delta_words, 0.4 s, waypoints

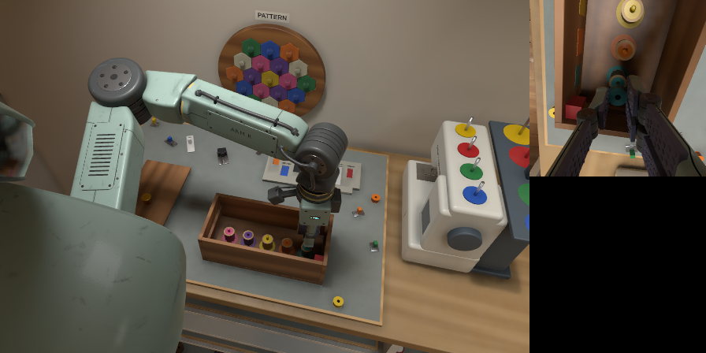R 89 691 439, 0 100 0, 6 0 100, 18. Base. Camera 788, 0 76 65, 100 0 0

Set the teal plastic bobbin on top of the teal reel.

R right 1 down 27 tipaway 0 close 8 B500500500
